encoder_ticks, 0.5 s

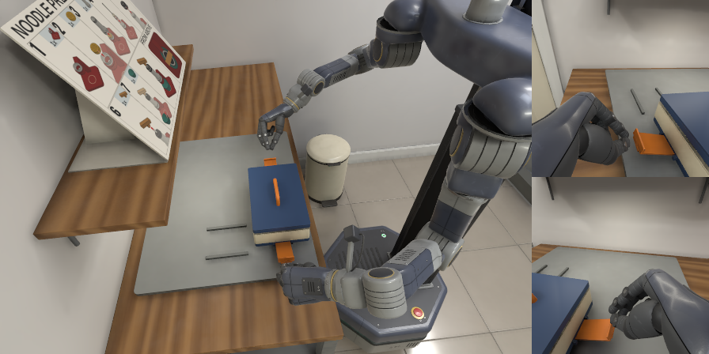R joints 90 58 -107 122 45 -37 57, 446 -158 900, 19 60 -78, 98 -11 15, 0, tips 15 41 124, 24 52 126, 6 51 126, -10 40 66, -21 39 60. L joints 61 7 -25 108 56 -84 -7, 448 247 870, 17 -66 -73, -99 -12 -13, 0, tips 15 -40 123, 17 -52 126, 6 -43 69, -10 -41 61, -22 -40 55. Torso joints 536. Base. Camera 502 597 1534, -3 -70 -72, -99 10 -5
3070,2708,833,3436,2558,1629,2699,0,15,41,124,24,52,126,6,51,126,-10,40,66,-21,39,60,2748,2128,1760,3275,2687,1089,1974,0,15,-40,123,17,-52,126,6,-43,69,-10,-41,61,-22,-40,55,536,0,0,2048

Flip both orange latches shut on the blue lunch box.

3101,2768,735,3344,2710,1811,2585,0,16,46,123,23,49,125,6,49,125,-10,40,61,-20,39,55,2747,2127,1760,3275,2686,1089,1973,0,15,-44,122,18,-48,125,6,-43,69,-10,-41,60,-21,-40,55,536,0,0,2048
